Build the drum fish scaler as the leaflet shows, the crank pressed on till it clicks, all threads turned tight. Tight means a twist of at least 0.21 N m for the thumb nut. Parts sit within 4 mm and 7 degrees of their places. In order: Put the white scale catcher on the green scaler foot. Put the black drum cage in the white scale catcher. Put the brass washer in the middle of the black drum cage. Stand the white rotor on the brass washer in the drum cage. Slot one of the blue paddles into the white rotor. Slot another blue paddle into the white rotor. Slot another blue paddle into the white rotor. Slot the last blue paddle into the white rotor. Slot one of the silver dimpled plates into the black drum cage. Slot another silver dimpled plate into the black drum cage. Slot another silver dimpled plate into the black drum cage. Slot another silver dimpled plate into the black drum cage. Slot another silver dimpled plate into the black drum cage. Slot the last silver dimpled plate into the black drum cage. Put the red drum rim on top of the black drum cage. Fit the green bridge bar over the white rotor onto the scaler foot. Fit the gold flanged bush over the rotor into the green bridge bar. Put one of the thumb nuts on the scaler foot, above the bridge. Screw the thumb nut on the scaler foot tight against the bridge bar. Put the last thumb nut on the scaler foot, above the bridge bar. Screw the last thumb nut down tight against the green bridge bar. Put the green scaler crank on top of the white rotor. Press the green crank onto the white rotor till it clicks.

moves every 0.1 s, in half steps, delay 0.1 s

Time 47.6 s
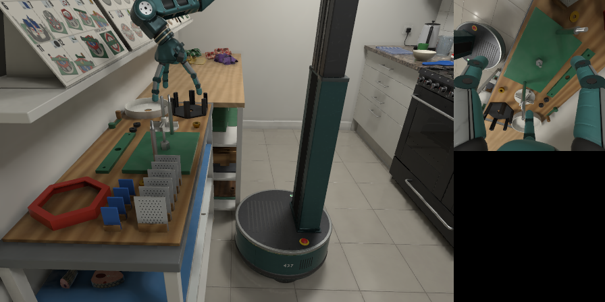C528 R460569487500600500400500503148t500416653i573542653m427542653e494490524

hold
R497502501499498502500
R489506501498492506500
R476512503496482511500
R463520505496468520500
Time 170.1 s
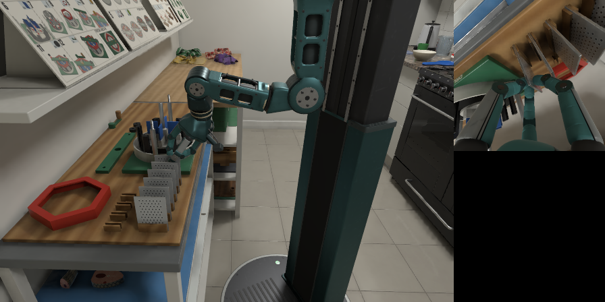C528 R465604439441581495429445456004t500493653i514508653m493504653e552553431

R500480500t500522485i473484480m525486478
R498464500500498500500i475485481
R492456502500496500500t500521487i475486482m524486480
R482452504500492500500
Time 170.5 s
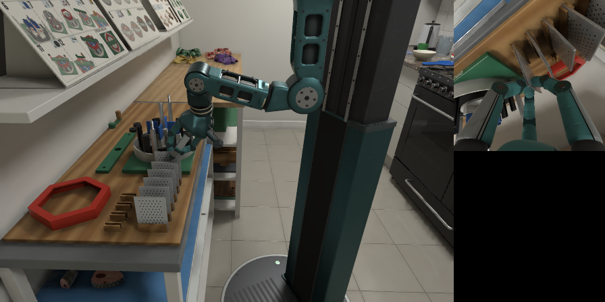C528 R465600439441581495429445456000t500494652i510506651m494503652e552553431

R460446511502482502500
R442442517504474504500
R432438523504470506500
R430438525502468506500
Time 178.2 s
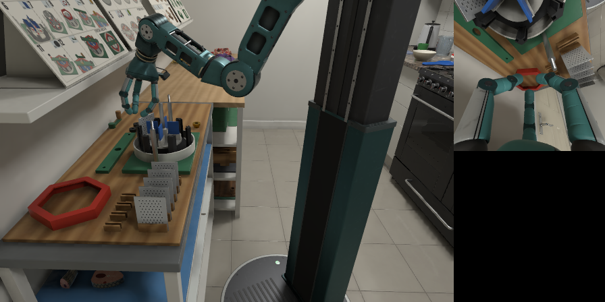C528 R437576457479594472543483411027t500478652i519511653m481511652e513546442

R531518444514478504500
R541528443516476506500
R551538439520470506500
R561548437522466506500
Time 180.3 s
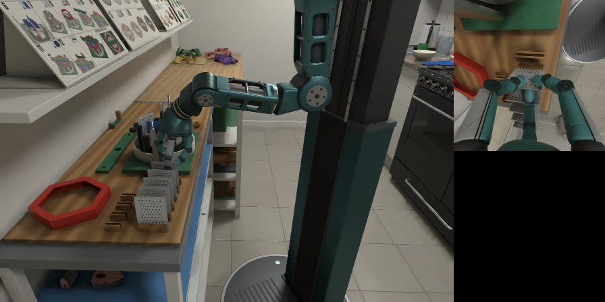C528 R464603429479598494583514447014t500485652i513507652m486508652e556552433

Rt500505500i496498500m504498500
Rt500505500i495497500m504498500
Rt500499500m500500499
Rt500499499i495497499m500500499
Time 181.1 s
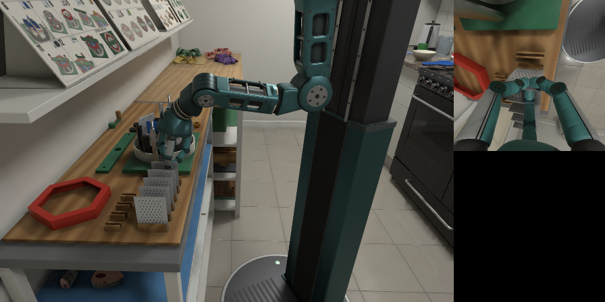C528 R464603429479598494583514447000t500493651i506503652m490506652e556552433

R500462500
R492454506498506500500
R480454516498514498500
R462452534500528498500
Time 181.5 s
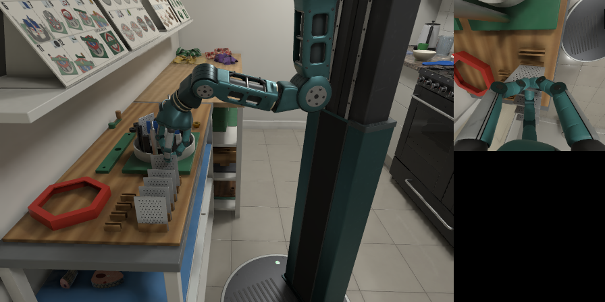C528 R464597429479598494582514445000t500494651i506503652m490506652e555553432

R445450549500540498500
R437448557500546498500
R435446561500548498500
R439448563500548498500
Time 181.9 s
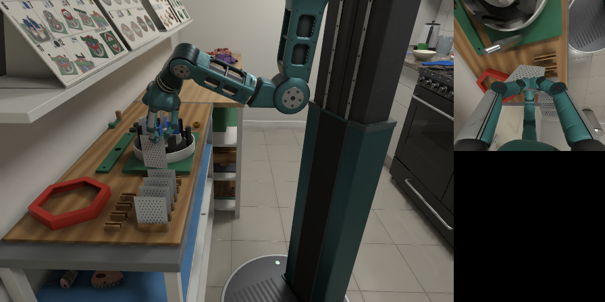C528 R454586439479598499565513425000t500494651i506503652m490506652e539553431

R445454563502548498500
R453462563502544500500
R461472561502538500500
R471482560504536500500
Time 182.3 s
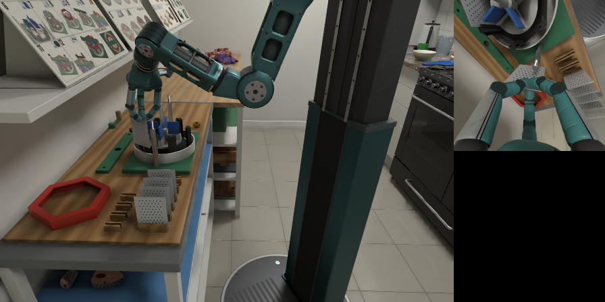C528 R441576453481598506536512407000t500494651i506503652m490506652e519549432

R477488560504534500500
R483498560504532500500
R485504558502530498500
R489508552502526498500
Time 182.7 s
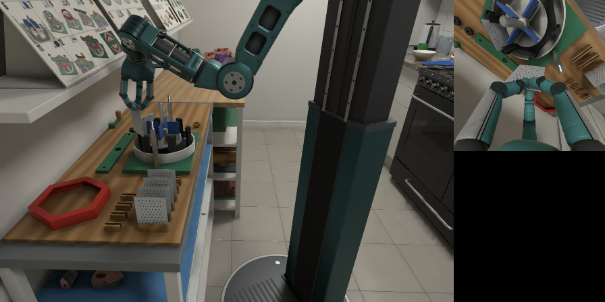C528 R436574466483598512511514402000t500494651i506503652m490506652e508544435

R493508544504520500500
R496506524502512500500
hold
hold
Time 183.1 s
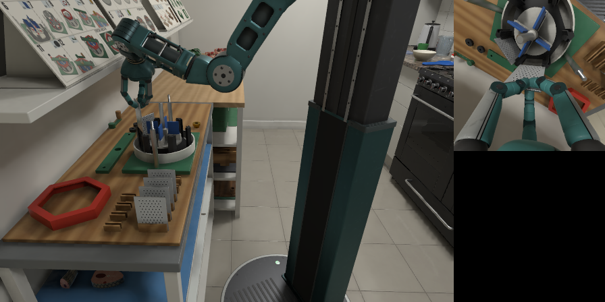C528 R434576475487598515495515401000t500494651i506503652m490506652e503541438

hold
hold
R500500500504498502500
R500502502
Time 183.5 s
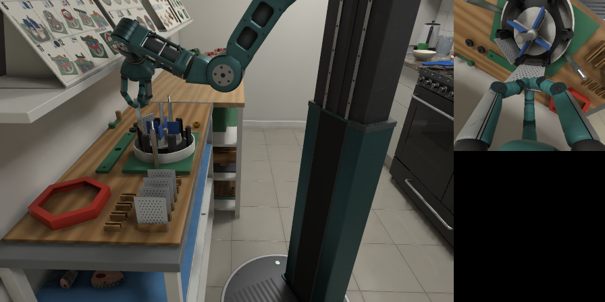C528 R434576475487598516496515401000t500494651i506503652m490506652e503541438

R500502500504498502500
R502502500506498502500
R502504498504498502500
R500504500
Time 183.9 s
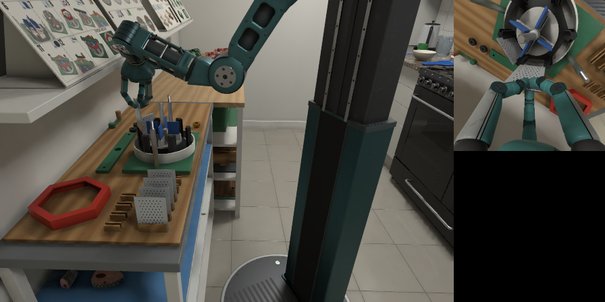C528 R434576475485597519497519402000t500494651i506503652m490506652e505542437

R500506500
R500508500
R500510500
R500508500
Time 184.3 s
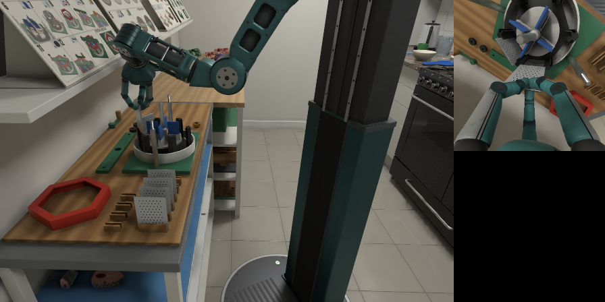C528 R434577475484597519497519402000t500494651i506503652m490506652e506543437

hold
hold
hold
R500502500
R500504498
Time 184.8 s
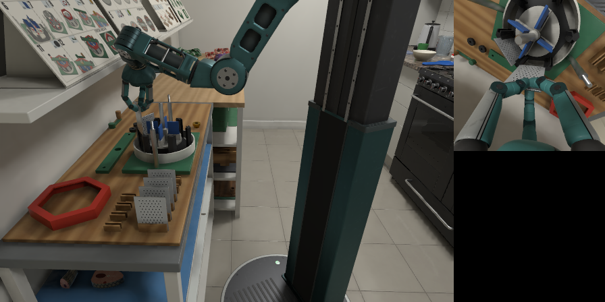C528 R434579475484597519497519402000t500494651i506503652m490506652e506543437

R500514498500502500500
R500524500
R500532500
R500534500
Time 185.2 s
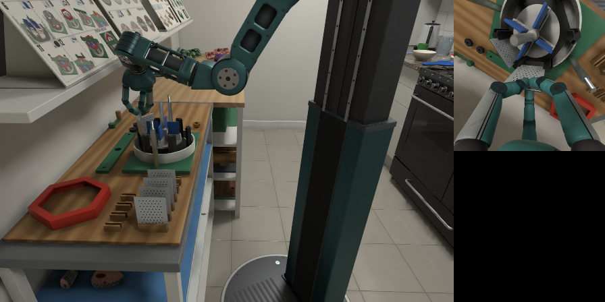C528 R434583475485597519496519402000t500494651i506503652m490506652e506543437

R500536500
R500538500
R502540500
R502538500
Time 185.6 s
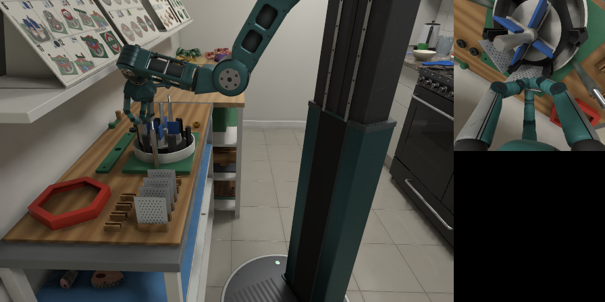C528 R434592475485597519496519402000t500494651i506503652m490506652e507544437

R500528500
R500514500
R500504500
hold
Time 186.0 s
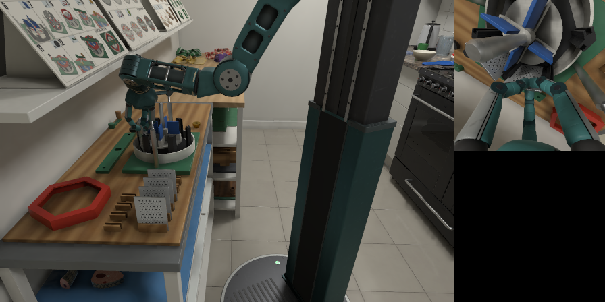C528 R434596475485597519496519402000t500494651i506503652m490506652e508544437

hold
Rt500516490i479488483m523486483
Rt500504496i492495492m511493492
Rt500490500i507504499m497502499
Rt500485501i513507501m491505500
R500500500t500484502i514508502m491505501
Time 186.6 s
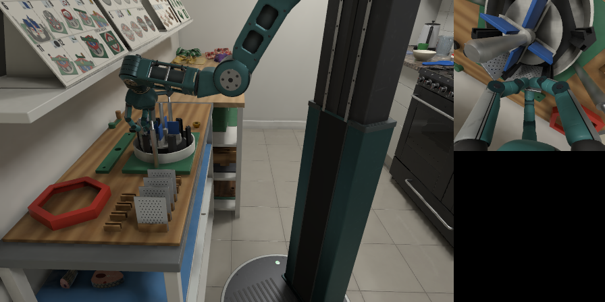C528 R434596475485597519496519402006t500489650i508505650m488507651e508544437

Rt500491501i511506502m492504501
Rt500498501i504502501m497502501
R500496500t500501500
R500480500m501500500
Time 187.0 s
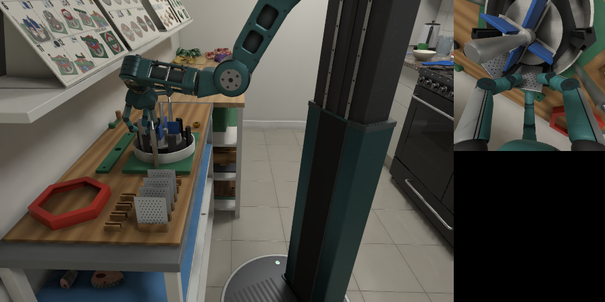C528 R434596475485597519496519402029t500477653i520512653m480511653e508544437

R498464496
R496454484498500504500
R492452470496500506500
R489462458494502508500i499500500
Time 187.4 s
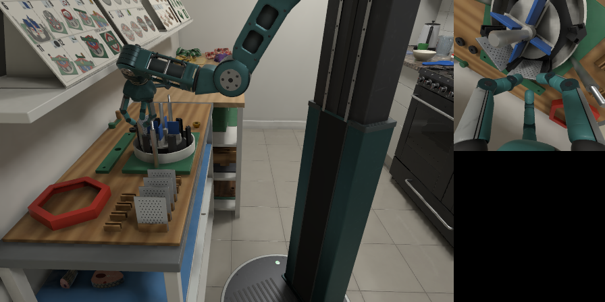C528 R433588473482597519496518402028t500478652i520511653m481511653e508544436

R487472450494502508500
R493482450496502508500
R499488454496500508500
R509494452494500510500
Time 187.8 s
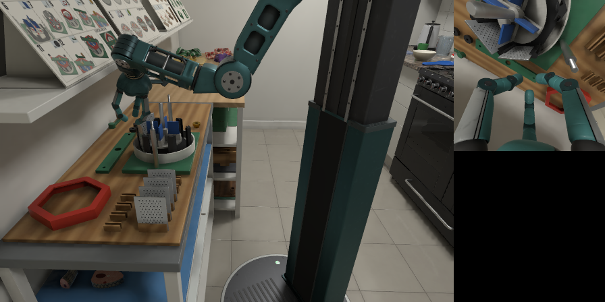C528 R431582463477596516494515401027t500478652i519511653m481511653e508544433

R517498444494500512500
R529506432496500514500
R539514421496498516500
R547520417494498518500
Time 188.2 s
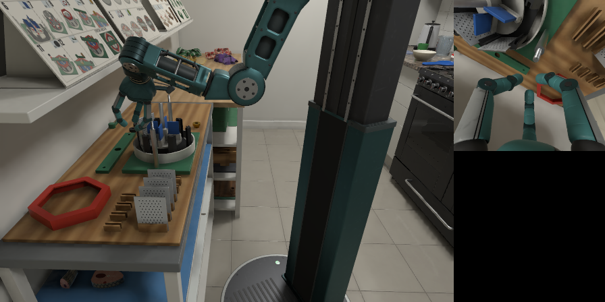C528 R436583449467594513493511401027t500478652i519511653m481511653e515547430

R553522417494498518500
R557526421494496518500
R557530425494496518500
R555532431494496518500
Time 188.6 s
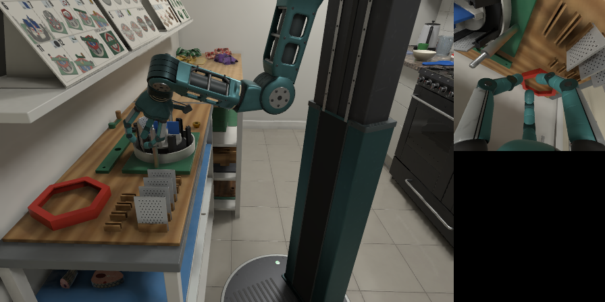C528 R447588432454589509493506400027t500478652i519511653m481511652e532552427

R553532439494494516500
R543530453496494512500
R534528468496496510500
R528528476496498508500
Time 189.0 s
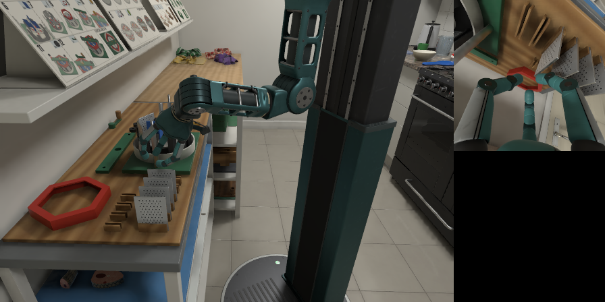C528 R457594420444583505496503400027t500478652i519511653m481511652e545553431

R524524482498498506500
R514514490
hold
hold
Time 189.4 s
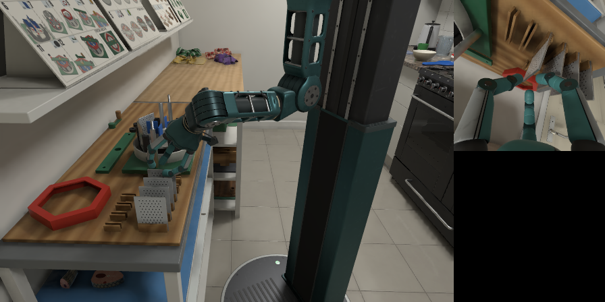C528 R461598416441581503497502400027t500478652i519511653m481511652e550553433

hold
R498512502t500502500i497498500m502499500
R498522502500500498500t500504500i495497500m504497500
R500526500t500504500
R500524500t500504500i495497499m505497500
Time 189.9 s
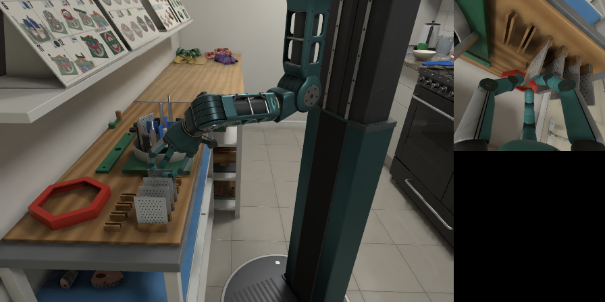C528 R461601417442581503497502400021t500481652i516509653m483510653e549553433

R500514500t500504500i495497500m505497500
R500504500t500504500i495497500m505497500
Rt500504500i496497500m505497500
Rt500504501i495497500m505497500
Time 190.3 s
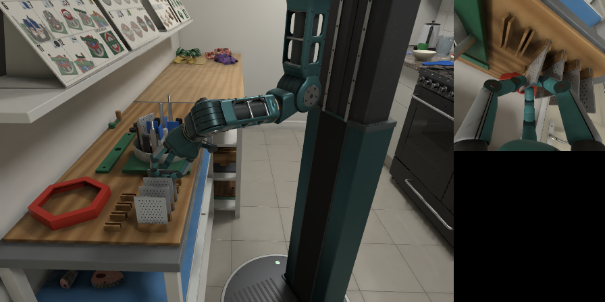C528 R461604417442581503497502400010t500486652i511506653m489507653e549553433

R500500500t500505500i495497499m505497499
Rt500499499i494497499m505497499
Rt500506497i493496496m506496496
Rt500514492i484491489m515491490
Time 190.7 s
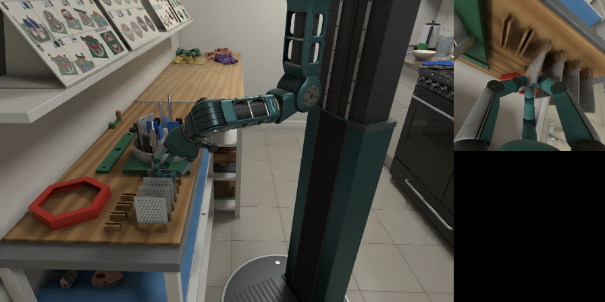C528 R461604417442581503497502400004t500486653i508504654m493504653e549553433

Rt500523487i477486481m523487481
R500496500t500522487i476486480m524486480
R500480500m523486481
R500462502
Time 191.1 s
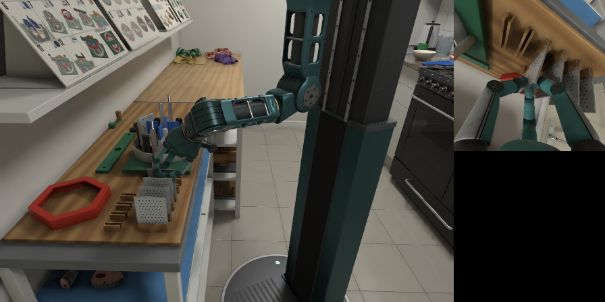C528 R461602417442581503497502400000t500488652i506503652m494503651e549553433

R496452508498500500500i476486480
R492446518
R484438534498500500500
R477428550496502500500
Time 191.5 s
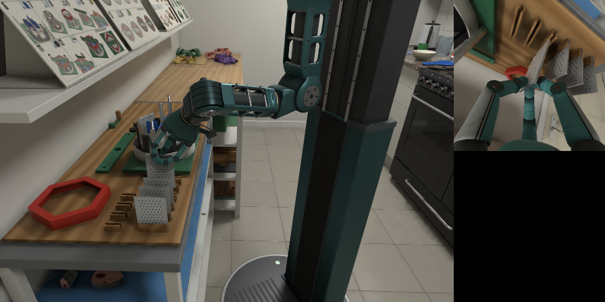C528 R460592419442581502497501400000t500488652i506503652m494503651e549553433

R473422560494502502500
R471420564496502502500
R471418568496502502500
R473420570496502502500
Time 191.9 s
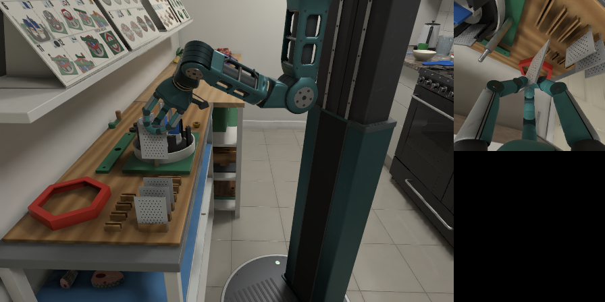C528 R454575432441581499496496400000t500488652i506503652m494503651e547553431

R477426574
R479430576498500502500
R483440576
R487452576502500502500
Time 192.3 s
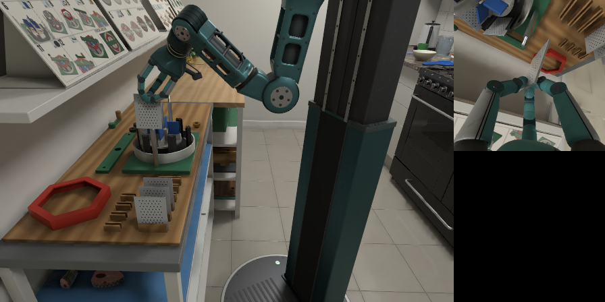C528 R449559448441580497496493400000t500488652i506503652m494503651e536552431

R489460582504500502500
R491466590506500502500
R495478596506500500500
R497490598508500500500
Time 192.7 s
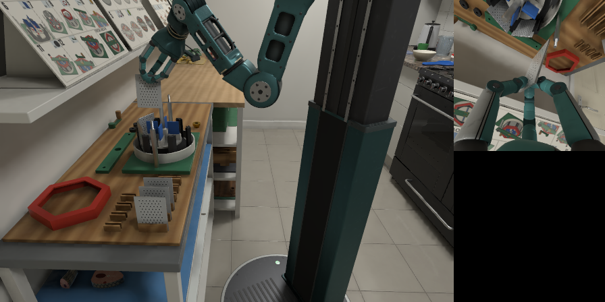C528 R447551467440580499497496400000t500488652i506503652m494503651e527551436

R501500588508500500500
R503510570
R503516550504500500500
R503520538
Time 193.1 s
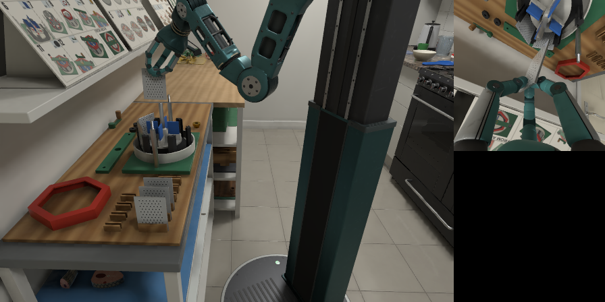C528 R447552485440580501497500400000t500488652i506503652m494503651e524549442

R504524532504502500500
R506530536504502500500
R507544542504500498500
R507558550
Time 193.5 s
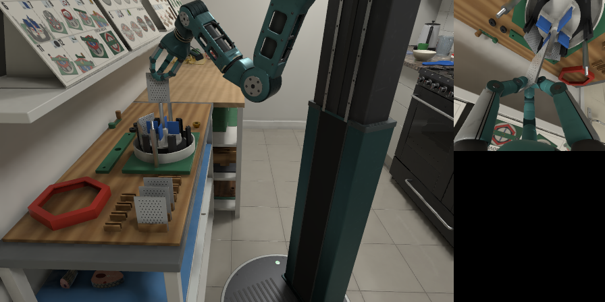C528 R447558493441580503497502400000t500488652i506503652m494503651e526550443

R509566552502500500500
R509564548502500500500
R506554538
R506540526
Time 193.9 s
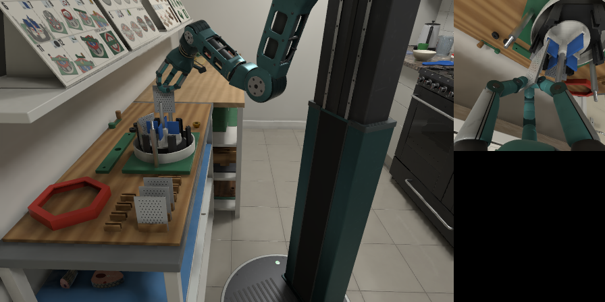C528 R449572503441581504498503400000t500488652i506503652m494503651e530550444

R504522512502500500500
R502508504
hold
hold
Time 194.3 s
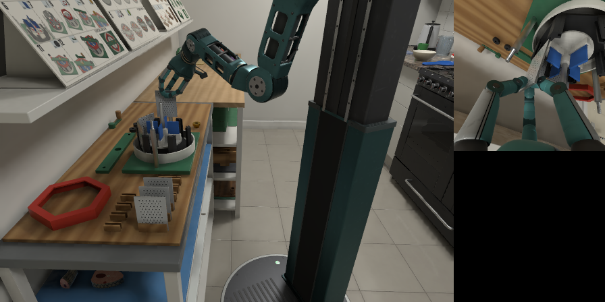C528 R450576506441581504498504400000t500488652i506503652m494503651e530551444

R498500500500504498500
R498502498500506498500
hold
R500504498
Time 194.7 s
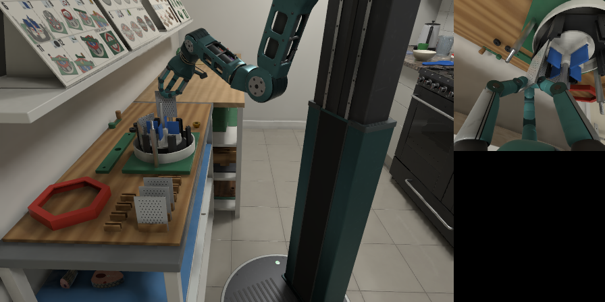C528 R449577506442581506495504400000t500488652i506503652m494503651e530550444

R500506500
R500508500
R500508500
R500508500
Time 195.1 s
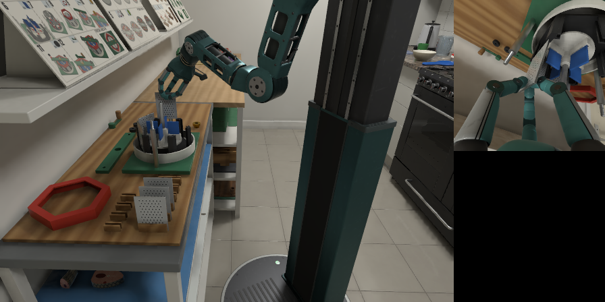C528 R449578506442581506495504400000t500488652i506503652m494503651e530551444

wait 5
R502500500
hold
hold
hold
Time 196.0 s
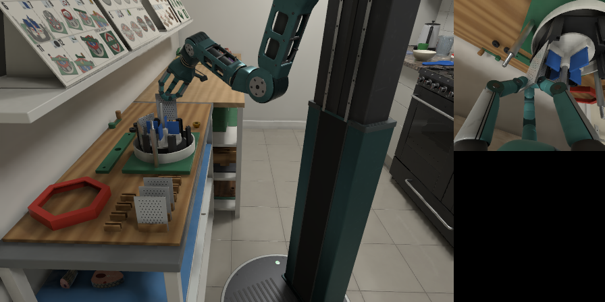C528 R450579506442581506495504400000t500488652i506503652m494503651e531551444

R500500500500498498500
R500504500
R498514500
R500526500
R500532500
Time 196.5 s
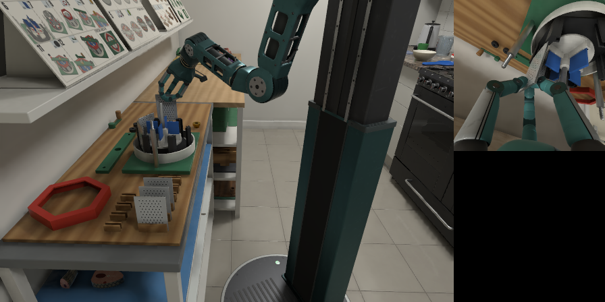C528 R449581506443582505496504400000t500488652i506503652m494503651e530551444

R502534500
R500536500
R500538500
R500540498
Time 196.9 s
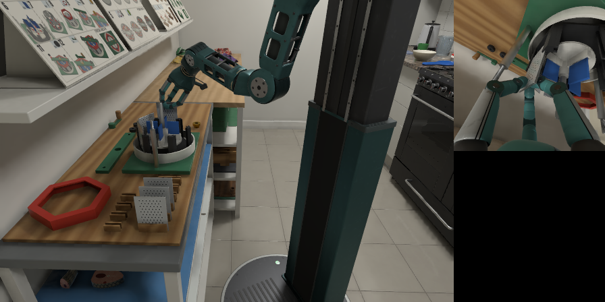C528 R449588506443582505496504400000t500488652i506503652m494503651e532551443

R500538498
R500528500
R500516500
R502506500
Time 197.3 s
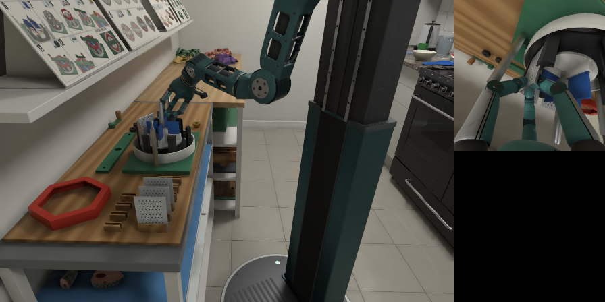C528 R449596506443582505497504400000t500488652i506503652m494503651e532551443

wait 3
Rt500511495i487492492m513493492
Rt500501500i499500500m501500500
Rt500499500i501500500m499500500
Rt500499499i501501499m499501499
Rt500499499i501501499m499501499
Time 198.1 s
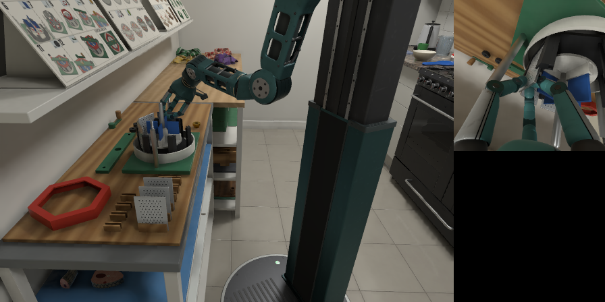C528 R450596506443582505496504400003t500487653i507504653m493504652e532551442

Rt500498499i502501499m498501499
Rt500491500i511506500m491505501
R500496500t500489500i513508500m488507501
R500480500t500494501i510506501m491505502
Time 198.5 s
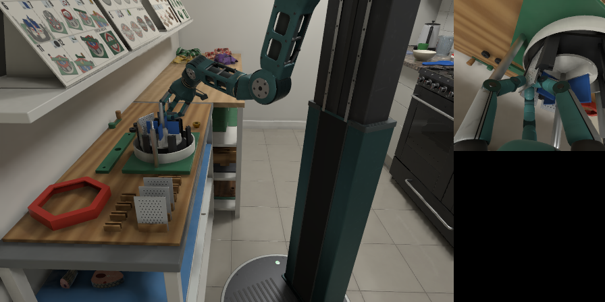C528 R450597506443582505496504400010t500483652i510506651m490506651e532551442

R500462498t500500501i504502501m495503501
R508452492498500500500t500502500
R520454484
R536466468498502498500
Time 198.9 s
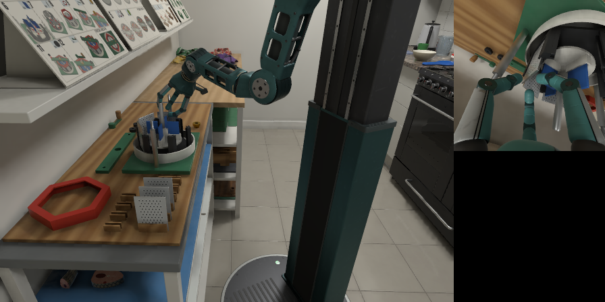C528 R450590505443582505496503400028t500478653i519511652m481511652e533551442

R545480455
R541490451498502498500
R531494452498502496500
R525498444
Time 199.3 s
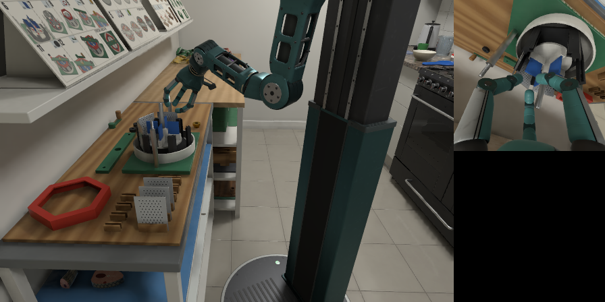C528 R459584495444583505495502400027t500478652i519511652m481511653e542553434

R521500432498500496500
R519502418498500494500
R515506404498500494500
R509510398498498494500
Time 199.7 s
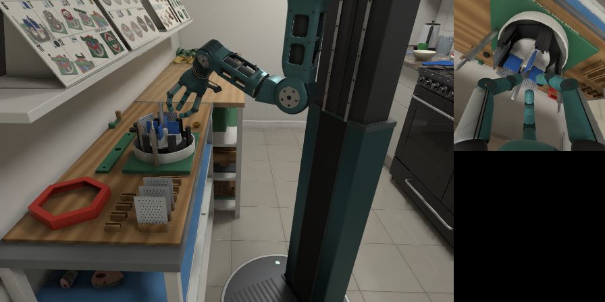C528 R464585479447585505494502400027t500478652i519511652m481511653e551553429

R505510396498498494500
R501512396496498494500
R497512398496498494500
R497514398498498494500
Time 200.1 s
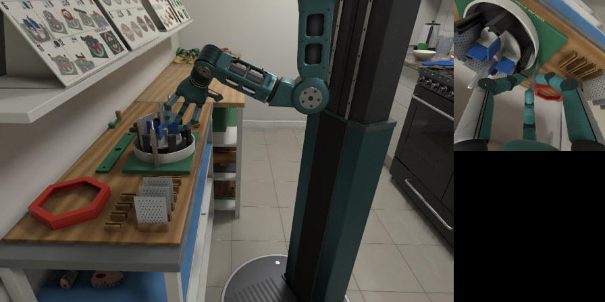C528 R465586460450587504494501400027t500478652i519511652m481511653e556552429

R497514398498498494500
R497516396498498494500
R497518396498498494500
R497520396498498492500
